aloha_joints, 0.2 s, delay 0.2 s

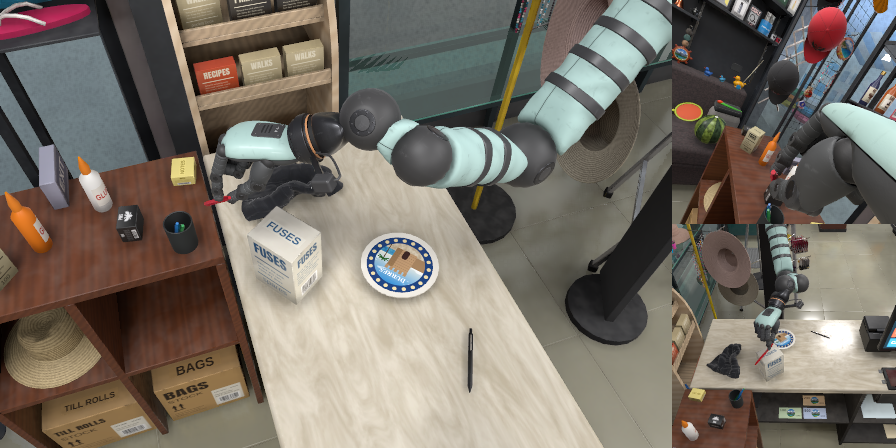R joints -16 38 90 62 -51 -27, 696 13 265, 47 -7 -88, 76 -47 45, 0, tips 14 37 124, 21 53 125, 5 44 63, -12 43 56, -28 39 51. Torso joints 228. Base. Camera 715 557 866, -20 -58 -79, -95 32 0
[-0.272, 0.660, 1.574, 1.086, -0.895, -0.465, 0.00, 0.014, 0.037, 0.124, 0.021, 0.053, 0.125, 0.005, 0.044, 0.063, -0.012, 0.043, 0.056, -0.028, 0.039, 0.051, 0.228, 0.000, 0.000, 0.000]

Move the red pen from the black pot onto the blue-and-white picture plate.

[-0.338, 0.529, 1.842, 1.056, -0.935, -0.744, 0.00, 0.018, 0.049, 0.120, 0.020, 0.041, 0.120, 0.005, 0.044, 0.063, -0.012, 0.043, 0.056, -0.028, 0.040, 0.051, 0.228, 0.000, 0.000, 0.000]
